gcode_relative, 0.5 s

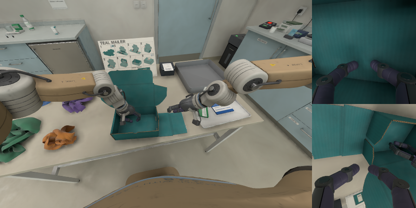R 384 -150 137, 38 44 -81, -11 89 44, 14, tips 0 -16 146, 0 15 147. L 434 58 23, 3 -22 -98, 8 97 -22, 21, tips 0 19 146, 0 -18 146. Base. Head -10 50. Camera 98 -15 560, 63 -11 -77, -17 -99 0

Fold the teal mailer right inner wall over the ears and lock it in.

T1 G91 G1 X-7.4 Y-57.0 Z-35.5 A6.9 B-4.3 C2.7 S30.3
T1 M100 (thumb) 0.0 -6.1 -0.1
T1 M100 (index) 0.0 6.8 -0.2
T2 G91 G1 X-0.2 Y-0.1 Z0.1 A0.0 B0.0 C0.0 S24.2
